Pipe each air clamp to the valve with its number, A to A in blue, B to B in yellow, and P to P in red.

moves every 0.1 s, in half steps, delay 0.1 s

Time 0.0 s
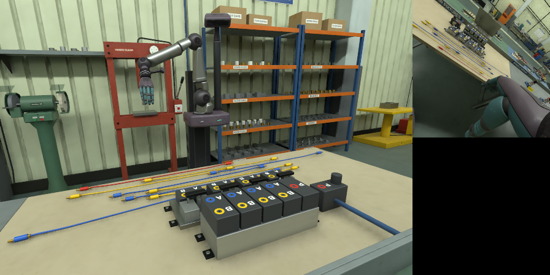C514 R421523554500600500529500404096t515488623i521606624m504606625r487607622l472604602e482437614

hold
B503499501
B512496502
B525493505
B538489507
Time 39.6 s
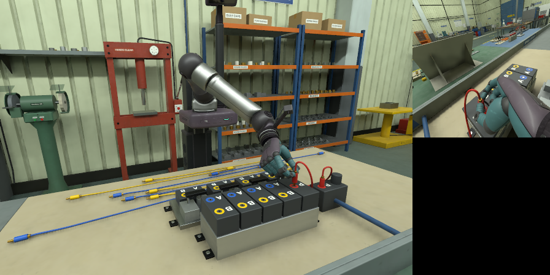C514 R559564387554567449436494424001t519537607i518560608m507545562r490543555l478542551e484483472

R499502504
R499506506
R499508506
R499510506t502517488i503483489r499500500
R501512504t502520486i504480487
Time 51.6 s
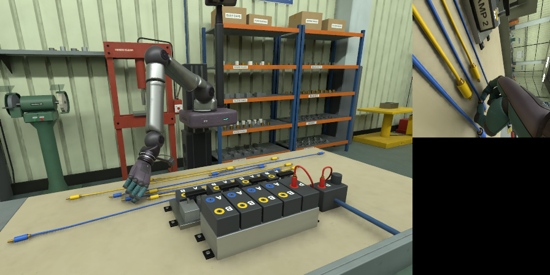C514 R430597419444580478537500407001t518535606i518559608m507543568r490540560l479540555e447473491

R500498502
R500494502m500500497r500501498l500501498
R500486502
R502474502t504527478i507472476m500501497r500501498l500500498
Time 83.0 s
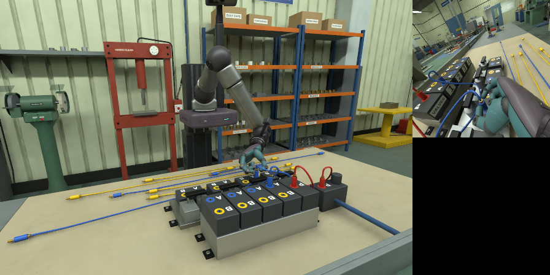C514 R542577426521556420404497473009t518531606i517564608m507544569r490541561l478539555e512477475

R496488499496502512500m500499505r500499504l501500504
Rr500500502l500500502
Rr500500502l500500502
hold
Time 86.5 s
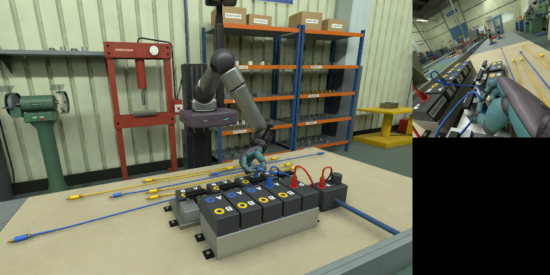C514 R541578425517555418404491474000t520537605i519556606m507544567r490542559l478540553e515480475

R497492506t497491502i498510502m499500507l500499503
R495490503t499495501i498509503m500500502
R495476507t500499500i499504501m500500502l501500502
R493460517i500499500m500500501
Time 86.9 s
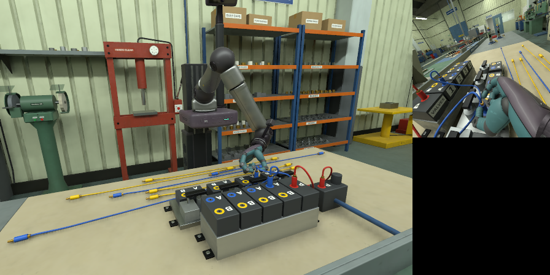C514 R541577426517556419404492474012t517529607i517567608m506544573r490540566l478539557e514478475

R481440529500498502500l501500502e475448520
R463426541503496507500l500500502e461428530
R443430544508490513500
R431446540513484522500
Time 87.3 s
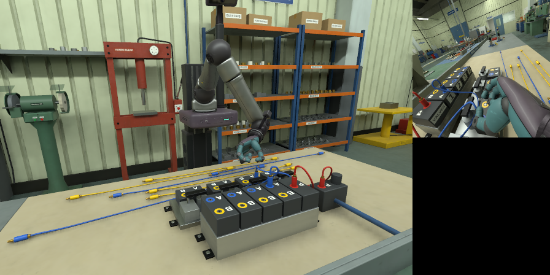C514 R536566432518558420405489471010t518529606i517565608m506543574r490540566l479539559e509467480

R426468531515480531500
R425486525519476535500
R426496521518476537500
R424502519518476537500
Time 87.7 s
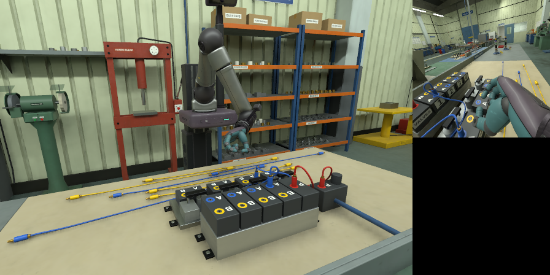C514 R523563437515570430414474456010t518529606i517565608m506543574r490540566l479539559e502458485

R425504517518476537500
R427508515521476536500
R427508515521476536500
R427508515519476535500
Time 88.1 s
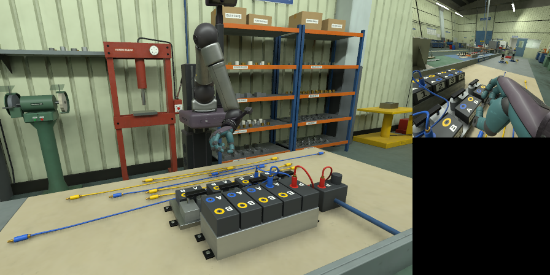C514 R512564439509579439426464443010t518529606i517565608m506543574r490540566l479539559e498453489

R427508515518476537500
R427508515518476537500
R427510515518476537500
R427510515518476537500e474484512
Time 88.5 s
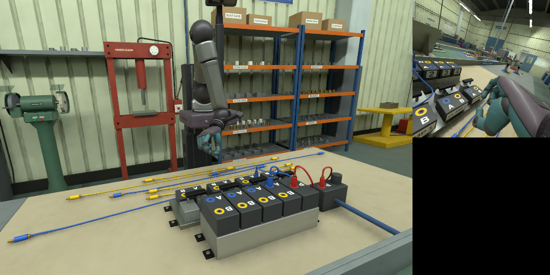C514 R499566442500586448444457429010t518529606i517565608m506543574r490540566l479539559e494450492

R427510515519476535500e474488512
R427508515521478536500e475490514
R429508515521478536500
R429508515518476537500
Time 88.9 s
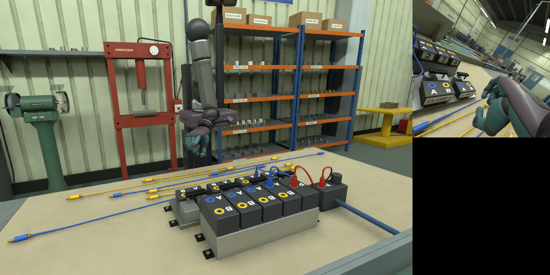C514 R487568444487590458464456418010t518529606i517565608m506543574r490540566l479539559e490447495

R429510515518476537500
R429510515518476537500
R429510515519476535500
R429508515519476535500
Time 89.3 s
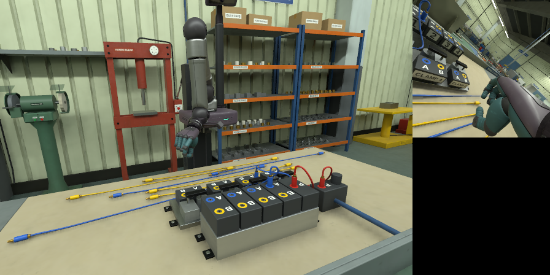C514 R474570447473590465485460409010t518529606i517565608m506543574r490540566l479539559e487447496

R429508515519476535500
R429508515518476537500
R427510515520476538500
R429512515520476538500
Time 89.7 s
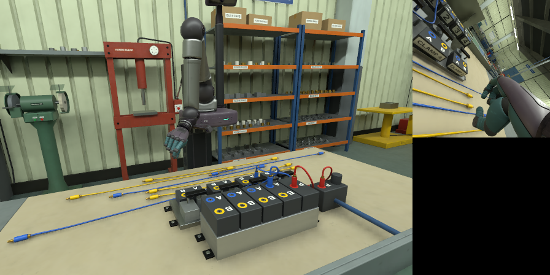C514 R462571449459586470506470405010t518529606i517565608m506543574r490540566l479539559e485447496

R429512515520476538500
R431514515519476535500
R431518515519476535500
R431522515519476535500
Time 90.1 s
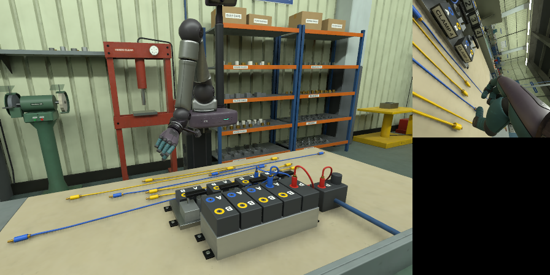C514 R449574452446579473525484404010t518529606i517565608m506543574r490540566l479539559e483449494

R433534514517478533500
R435552514514482528500
R449564512511488520500e468568448
R469562507
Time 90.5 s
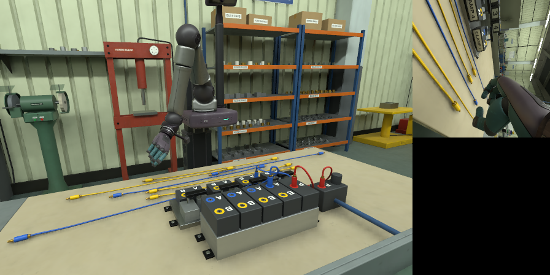C514 R438581454436572473537498407010t518529606i517565608m506543574r490540566l479539559e480457487

R487546504
R497526504
hold
hold
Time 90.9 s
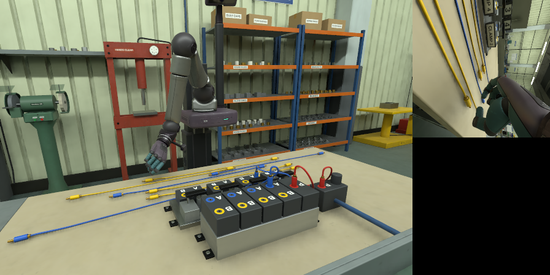C514 R437587454435571473538500407010t518529606i517565608m506543574r490540566l479539559e477463483

hold
R500514502
R500530502500502500500
R500542502500504500500
R500542502
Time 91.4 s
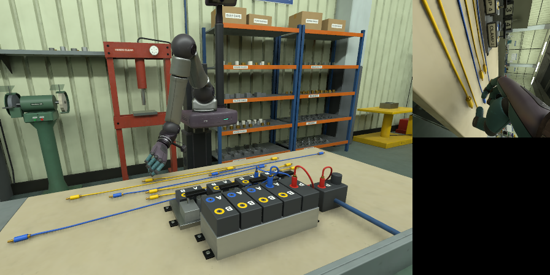C514 R437590454434571474537500407010t518529606i517565608m506543574r490540566l479539559e476467480

R502536502
R501528504
hold
hold
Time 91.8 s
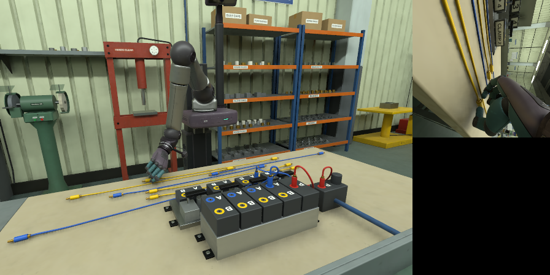C514 R437596454434571474536500407010t518529606i517565608m506543574r490540566l479539559e476473478

hold
hold
Rt500504500i501495500
hold
hold
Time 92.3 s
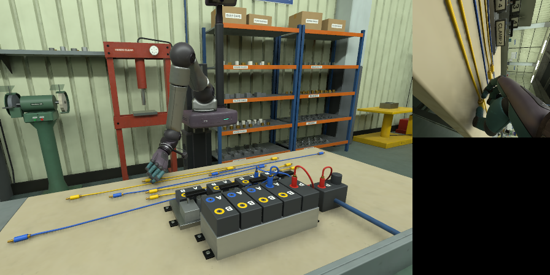C514 R437596454434571474536499407008t518531606i518564608m506543574r490540566l479539559e476473478

R499502504t500502500i501495500
Rt500502500i501495500
Rt500498500i501495500
Ri500499499
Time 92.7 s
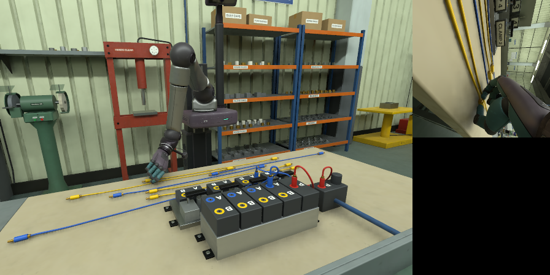C514 R437596454434571474536499407003t517534606i518561608m506543574r490540566l479539559e476473478

Rt501511494i502487493m500500498r500500499l500500499
Rt503524485i505478484m500500497r500500497l501500498
Rt505530478i507473478m500500497l501501497
Rm500500497r500500497
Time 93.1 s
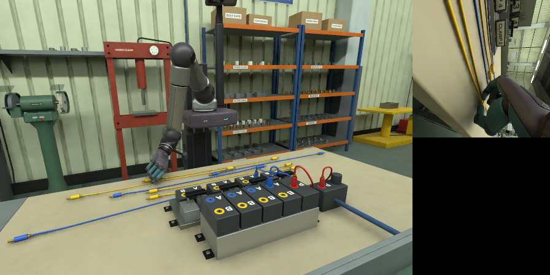C514 R437596454434571474536499407002t518535606i518559607m506543572r490540564l479539558e476473478

Rm500500497r500500497l501500498
Rt504529477i507472477m500500497r500500497l500500498
Ri507471477m500500497r500500497l500500498
R500500502
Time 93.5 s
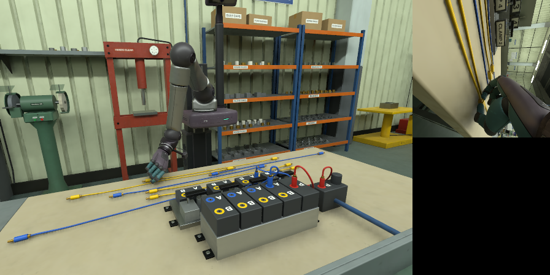C514 R437596454434571474536500407000t518536606i518560608m506544568r490540561l479540555e476473478

R500496502t504529476i507470476m500500497r500501497l500501498
R498486502
R498476502m500500497l500501498
R500460502500502498500i507469475m500501498r500501498
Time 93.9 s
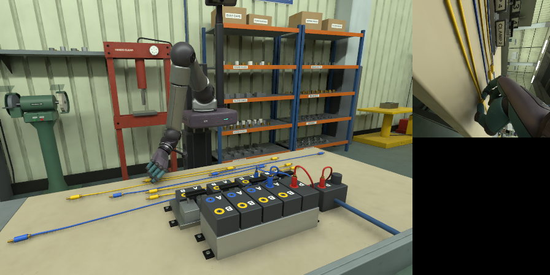C514 R437595454434571474536500407000t518537606i518560608m506544565r490541558l479541553e476471478

R502446502499502496500
R504434501498506488500
R504430499496512477500t504529475m500501499r499502499l500501499
R507432495495516467500
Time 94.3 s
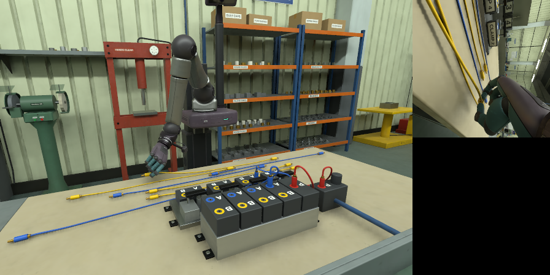C514 R437585454438574476533497406000t518537606i518560608m506545563r490542556l478541551e477460485

R511436492494518463500
R514438490494520461500
R516440488494520461500
R518442489495518465500
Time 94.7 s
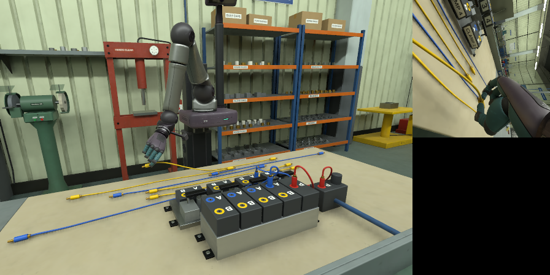C514 R440576453451584479523489403001t518537606i518560608m506545563r490543556l478542551e475447498

R520442487496514471500
R518452489497510481500
R511470494
R504488499499502496500
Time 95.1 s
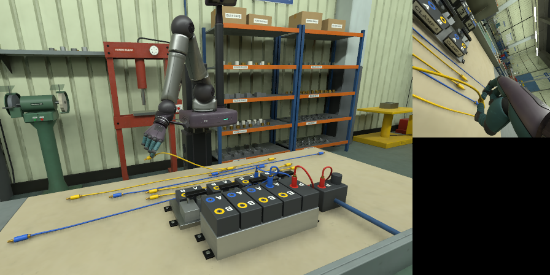C514 R443568450463591480512484402001t518537606i518560608m506545563r490543556l478542551e475440507

hold
hold
hold
R520494491500500498500
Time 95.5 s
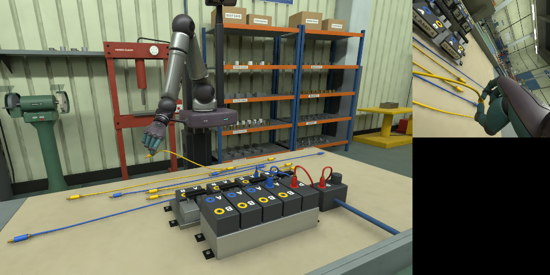C514 R443567450464591480512483402001t518537606i518560608m506545563r490543556l478542551e475440507

R542486476499502494500
R571478461498506488500
R589472449495510479500
R600470441496512473500
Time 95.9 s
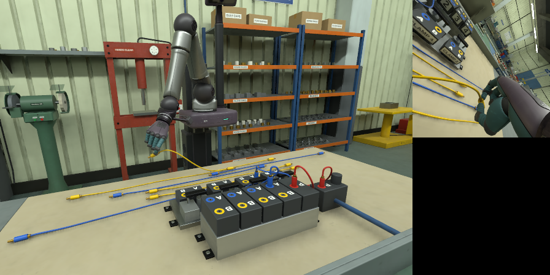C514 R451565446468593480509482402001t518537606i518560608m506545563r490543556l478542551e480438508

R605468437495514469500
R609466436495514467500
R611466436493516467500
R611466436493516467500
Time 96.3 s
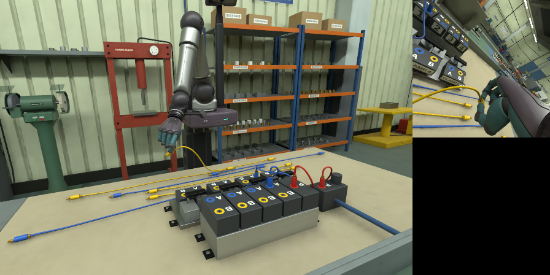C514 R469560435483596480498479402001t518537606i518560608m506545563r490543556l478542551e487436510

R611466436493516467500
R609466436495514467500
R609466438495514467500
R609466436495514465500
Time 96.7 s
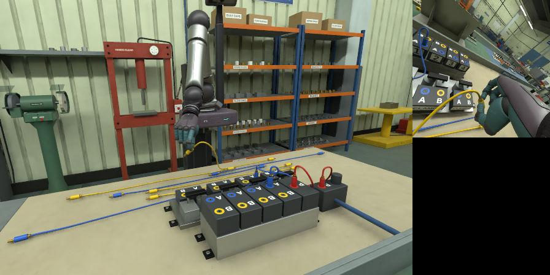C514 R488555424499597477485477404001t518537606i518560608m506545563r490543556l478542551e494436509

R609466436493516465500
R609466436493516467500
R609466436493516467500
R609468438495514467500
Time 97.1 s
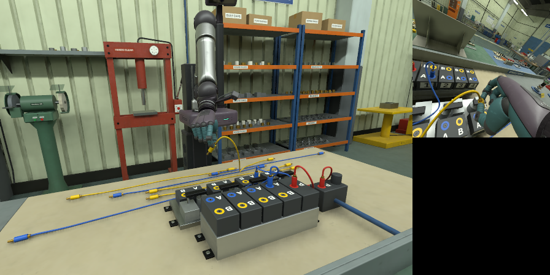C514 R507549413516595473472479406001t518537606i518560608m506545563r490543556l478542551e502438507

R609466436493514467500
R609468436493516467500
R609466436493516467500
R609468436495516465500
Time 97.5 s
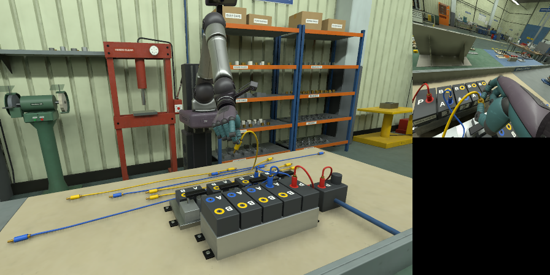C514 R527544401532589468460482410001t518537606i518560608m506545563r490543556l478542551e513441505

R608470432495514467500
R601482425493516467500
R588498417493516467500
R549534419493514467500
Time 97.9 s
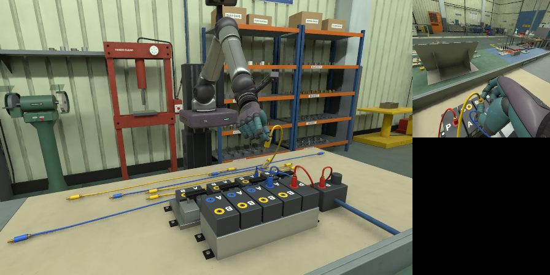C514 R545539389545581462449489415001t518537606i518560608m506545563r490543556l478542551e526449501

R508566424495514469500
R480588444496510477500
R475592464496508485500
R486580486
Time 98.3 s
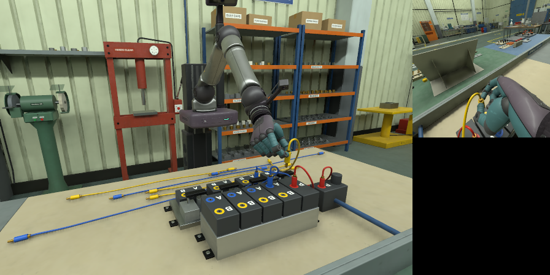C514 R549550377555572457442496419001t518537606i518560608m506545563r490543556l478542551e516460486

R493562495
R496536501
hold
R498504502
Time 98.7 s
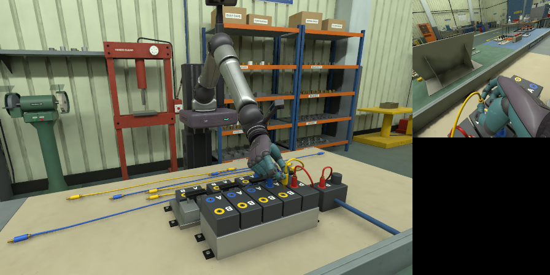C514 R548560375555571456441496420001t518537606i518560608m506545563r490543556l478542551e513465482

hold
hold
hold
R498506502502502498500
R498512500505502497500
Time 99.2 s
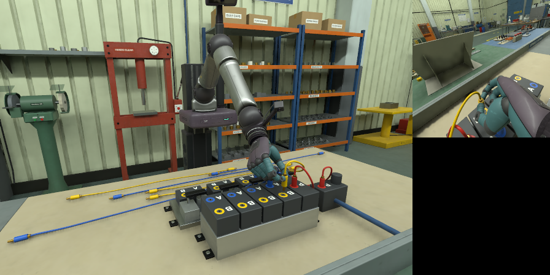C514 R547561375555571456441496420001t518537606i518560608m506545563r490543556l478542551e513466481

R498516500
R498514500
R496514501
R498512502
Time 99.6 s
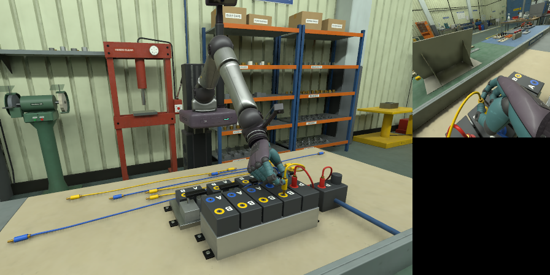C514 R547563375556571457440498420001t518537606i518560608m506545563r490543556l478542551e513467480

R497512504
R499510504
R499512506
R499514506500500500500
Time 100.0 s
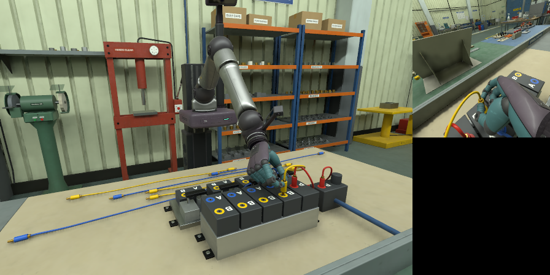C514 R547564375556571456440498420001t518537606i518561608m506545563r490543556l478542551e513468480

R499516506
R501518504
R501520504
R501518504
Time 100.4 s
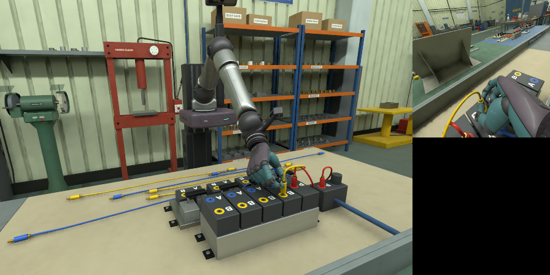C514 R547565375555571456440498420001t518537606i519561608m506545563r490543556l478542551e513469479

R499520506
R499518504t504528476i508467473
R499516504
hold
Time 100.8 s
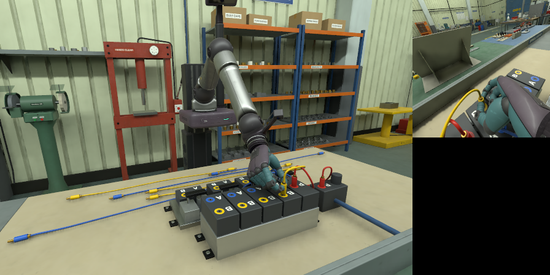C514 R547567375555571456440498420000t520539605i518562609m506545563r490543556l478542551e512470479

hold
R499510504
hold
hold
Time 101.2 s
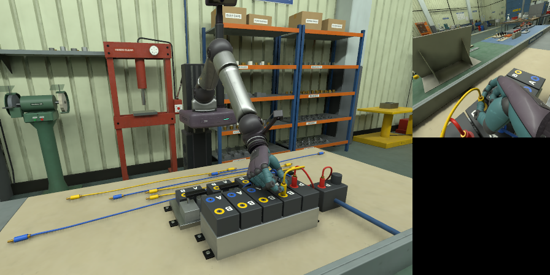C514 R547567375555570456440498420000t520539605i518562609m506545563r490543556l478542551e512470479

hold
hold
R499506504t502526478i508468475
R499500504t501520485i506473481m500499503r500499502l500499501
Rt499505496i503487493m500498507r500498506l501498505
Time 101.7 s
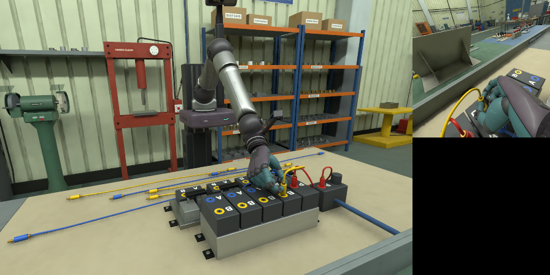C514 R547567375555571456440498420000t520539605i518562609m506545563r490543556l478542551e512470479

R499498504t497493501i500500499m500499507r500499506l500499506
R500492502t497491501i499502499m500499508r500498508l501498507
R498484500498500500500t497491502i499504500m500500506r500499505
R496474497491500507500t498494501i499503500m500500503
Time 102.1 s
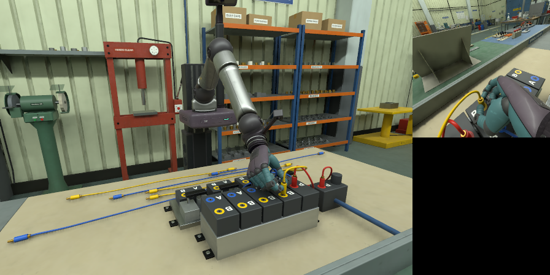C514 R547566376556571456440498420008t518530606i518563608m506543573r490540565l479539559e512469479

R497468495484500514500t500498500i500501500m500500501r500500501
R498474498484500514500t500501500
Rt501502500i500499500
hold
